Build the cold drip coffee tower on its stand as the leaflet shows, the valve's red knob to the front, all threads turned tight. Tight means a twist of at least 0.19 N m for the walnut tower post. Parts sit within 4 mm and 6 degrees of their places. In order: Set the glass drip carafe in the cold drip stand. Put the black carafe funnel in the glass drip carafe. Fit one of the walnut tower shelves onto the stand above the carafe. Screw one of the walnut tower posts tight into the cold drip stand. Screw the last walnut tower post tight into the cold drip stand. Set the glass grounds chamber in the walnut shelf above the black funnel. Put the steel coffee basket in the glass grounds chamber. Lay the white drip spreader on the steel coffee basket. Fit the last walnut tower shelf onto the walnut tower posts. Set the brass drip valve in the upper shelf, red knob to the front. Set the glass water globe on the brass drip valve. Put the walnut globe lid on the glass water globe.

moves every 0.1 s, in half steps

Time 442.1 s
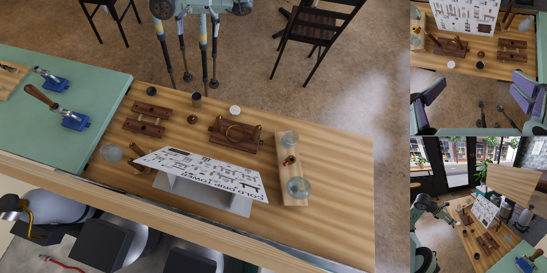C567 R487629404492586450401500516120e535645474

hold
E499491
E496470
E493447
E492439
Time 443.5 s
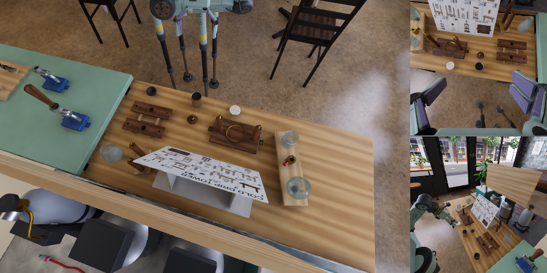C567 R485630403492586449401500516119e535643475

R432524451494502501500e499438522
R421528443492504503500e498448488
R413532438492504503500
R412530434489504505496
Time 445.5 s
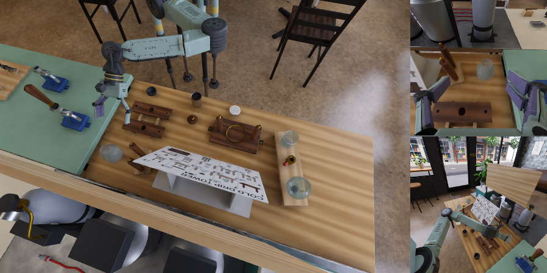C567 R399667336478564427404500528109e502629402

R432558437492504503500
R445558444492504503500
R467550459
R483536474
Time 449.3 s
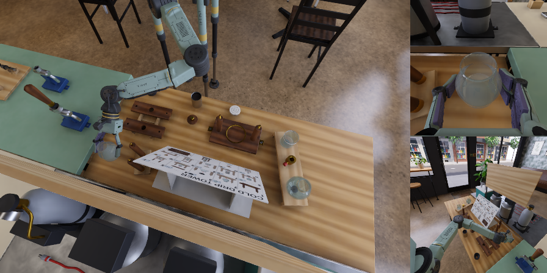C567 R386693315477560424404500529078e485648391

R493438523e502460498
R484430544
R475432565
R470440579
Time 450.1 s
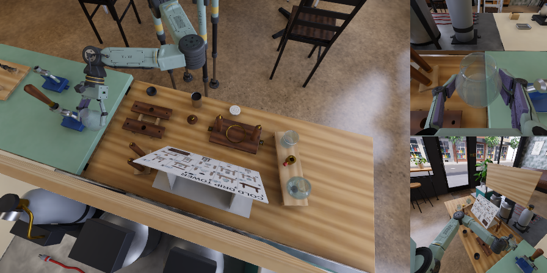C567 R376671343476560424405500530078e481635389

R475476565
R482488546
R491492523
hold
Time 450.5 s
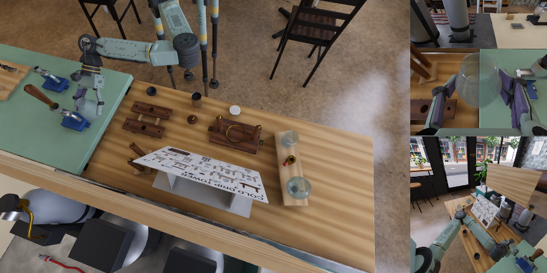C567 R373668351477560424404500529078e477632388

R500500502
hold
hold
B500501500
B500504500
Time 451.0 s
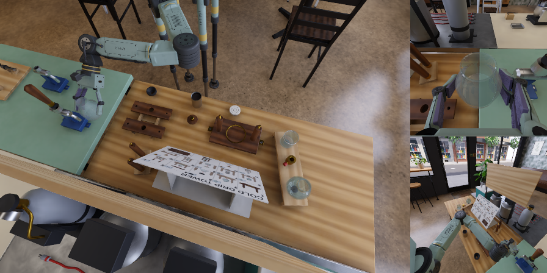C567 R373668351477560424404500530078e477632388

B500507500
B500509500
B499512500
B499514500
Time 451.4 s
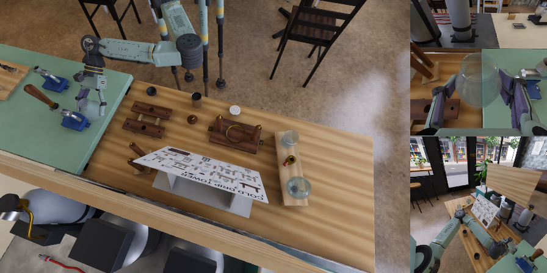C567 R376669350477560424404500530078e480632387

B499517500
B500520500
B500522500
B499525500
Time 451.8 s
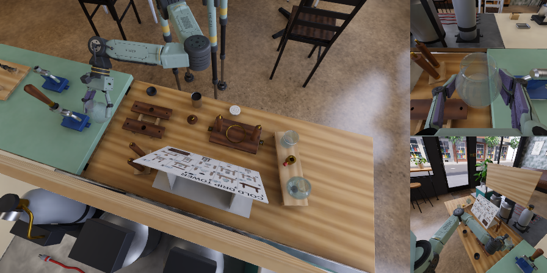C567 R384668348477560424404500529078e488632384

R500498500 B499527500
B499529500
B499531500
B499534500
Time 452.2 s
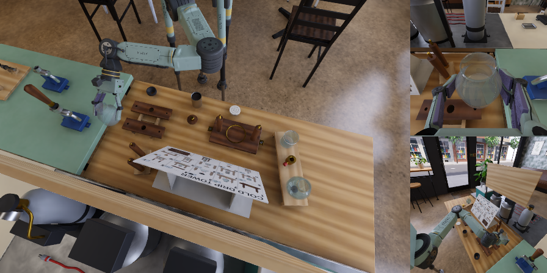C567 R395668344477560424404500530078e499632381

B499535500
B499536500
B498539500
B498541501
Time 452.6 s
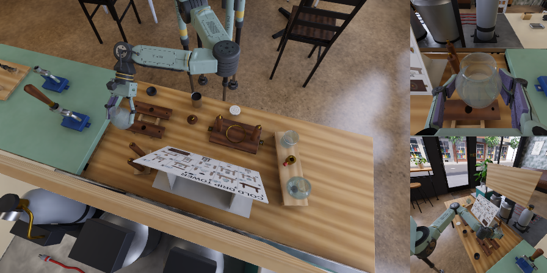C567 R409668340477560424404500530078e513632376

B498542501
B499543500
B499544500
B499545500
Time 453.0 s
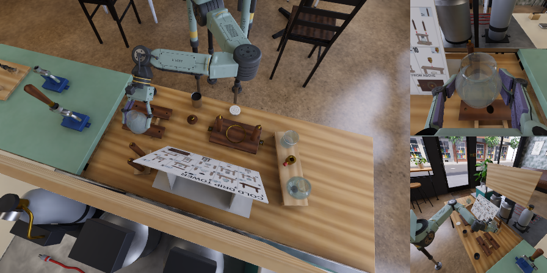C567 R427668334477560424404500529078e531632371

B498547500
B498548500
B498548500
B499547500
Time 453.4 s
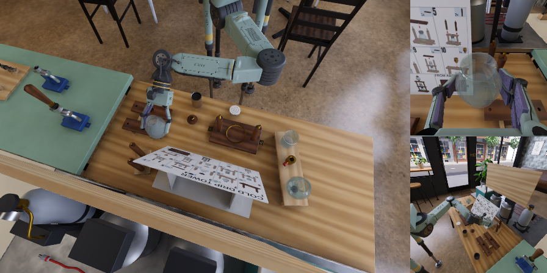C567 R443668329477560424404500529078e549632366

B499549500
B498548500
B498548500
B498548500
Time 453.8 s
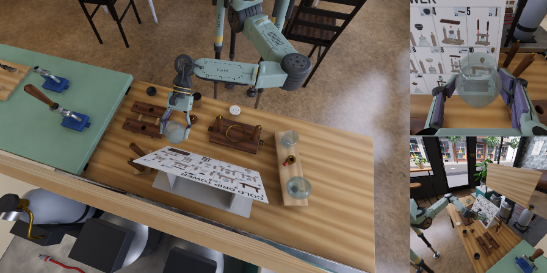C567 R465668323477560424404500529078e569632360

B499547501
B499547501
B498546500
B498546500
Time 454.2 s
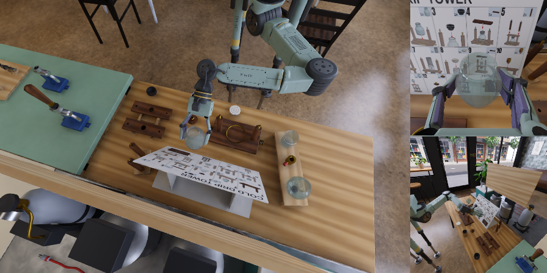C567 R483668317477560424404500529078e587632354

B498546500
B499545500
B499543500
B499541500
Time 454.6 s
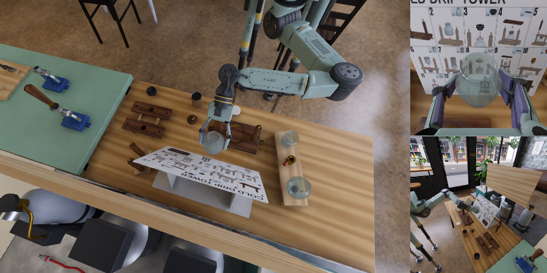C567 R501668311477560424404500529078e605632348

B498540500
B498538500
B499536500
B499534500
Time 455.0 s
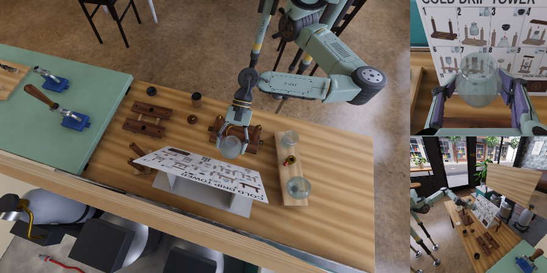C567 R516668307477560424404500529078e620632344

B499532500
B499530500
B499528500
B499525500
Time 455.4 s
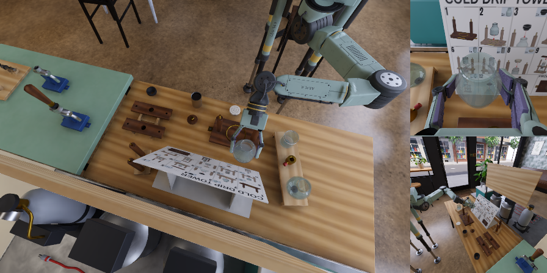C567 R528668303477560424404500529078e632632340

B499523500
B499521500
B500519500
B500516501
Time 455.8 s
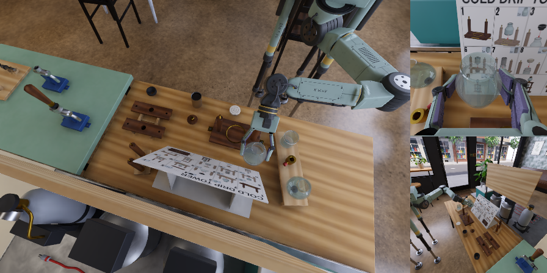C567 R537668301477560424404500529078e641632338

B500513501
B499510500
B499507499
B500504500
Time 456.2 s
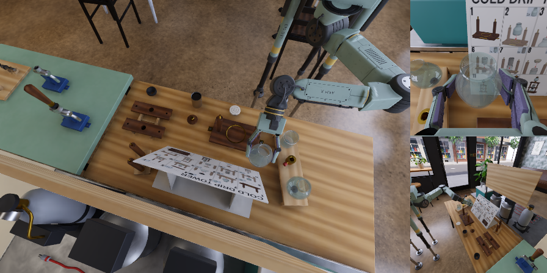C567 R541668299477560424404500529078e645632336

hold
hold
hold
hold
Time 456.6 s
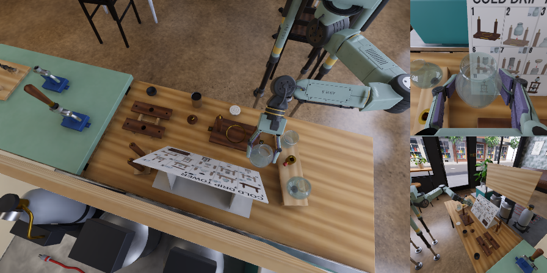C567 R542668299477560424404500529078e646632336

hold
E499500
E486500
E460500
E425500
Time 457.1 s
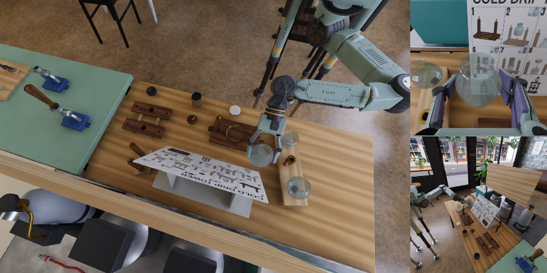C567 R542668299477560424404500529078e646632336

E392500
E368500
E357500
E360500
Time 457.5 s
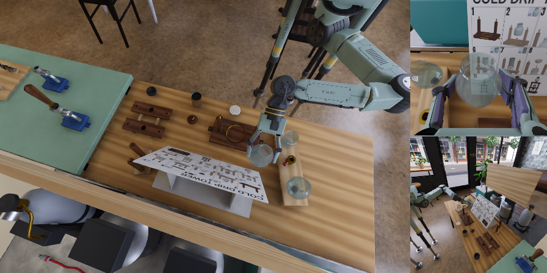C567 R542668299477560424404500529078e646632336

E377500
E406500
E442500
hold
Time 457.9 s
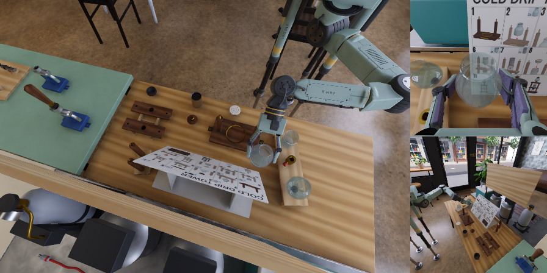C567 R542668299477560424404500529078e646632336

hold
hold
hold
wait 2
R490490522
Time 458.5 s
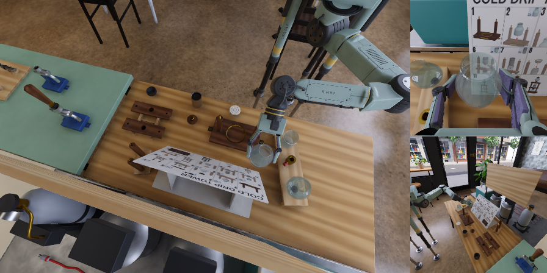C567 R542668299477560424404500529078e646632336

R478480547
R465472569
R460470578
R457468586
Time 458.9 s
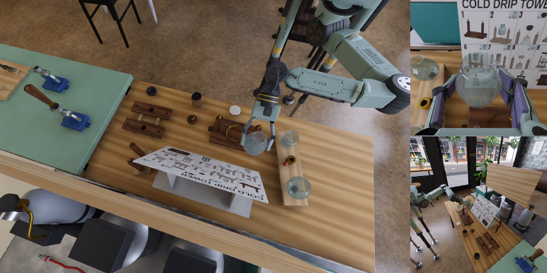C567 R536663311477560424404500529078e637629334

R460472586e428456491
R465478579e434438499
R472486570e438446504
R478516557e449456506
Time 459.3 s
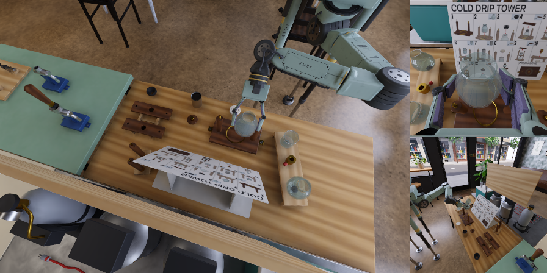C567 R529659326477560423404500529078e623618333

R486550540e460480502
R493576525500502500500e467510497
R497594520e473536489
R500600516e472540490
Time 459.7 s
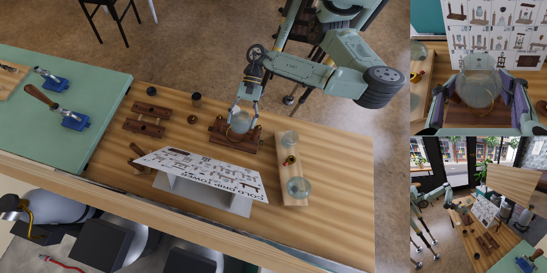C567 R526670334477560423404501530078e615619332

R503594512e468514498
R502570507e476500501
R502548504e484504500
R500524503
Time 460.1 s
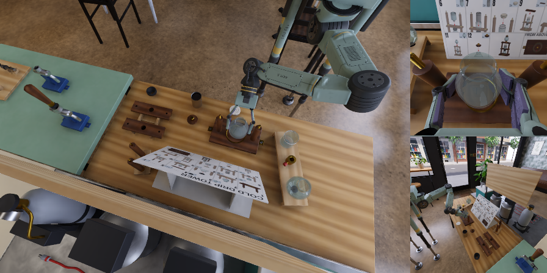C567 R527689336476560424405501530078e609622332

hold
R500502500
hold
hold
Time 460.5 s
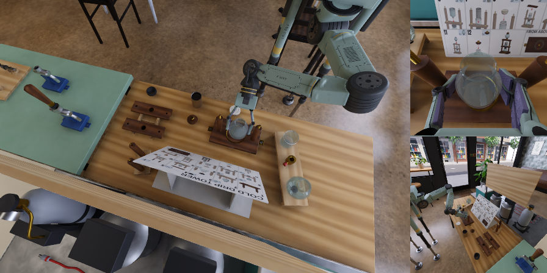C567 R527690336476560424405500530078e609622332

hold
hold
R496514499
R491526498
R491528498
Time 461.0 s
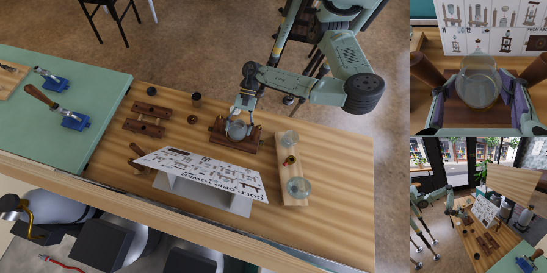C567 R526692336477560424405500530078e608624331

R497518500
R499514502
R500514500
R500510500
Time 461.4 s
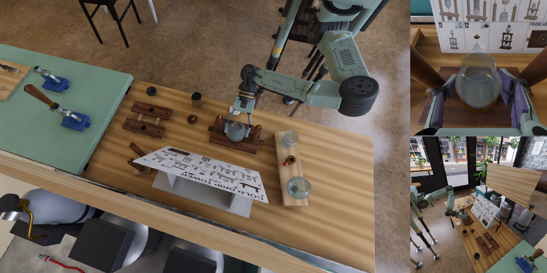C567 R525696336476560424405500530079e607627331

hold
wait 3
R502504501500500500517
hold
hold
